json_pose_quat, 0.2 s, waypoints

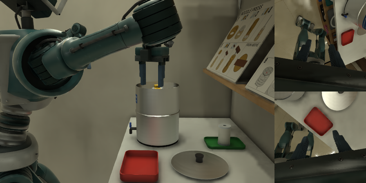R 378 -221 316, 0 0 -100, 35 -94 0, 63. L 310 274 331, -2 -38 -93, 39 -86 34, 46. Base. Camera -77 -875 448, 51 84 -20, 85 -52 -2
{"right": {"position": [0.378, -0.221, 0.316], "rotation": [0.002, -0.984, -0.177, 0.000], "gripper": 0.063}, "left": {"position": [0.310, 0.274, 0.331], "rotation": [0.186, 0.962, 0.192, -0.049], "gripper": 0.046}, "base": [0.000, 0.000, 0.000]}

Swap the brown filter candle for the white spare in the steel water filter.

{"right": {"position": [0.377, -0.221, 0.315]}, "left": {"position": [0.309, 0.229, 0.334], "rotation": [0.161, 0.974, 0.153, -0.054], "gripper": 0.045}}
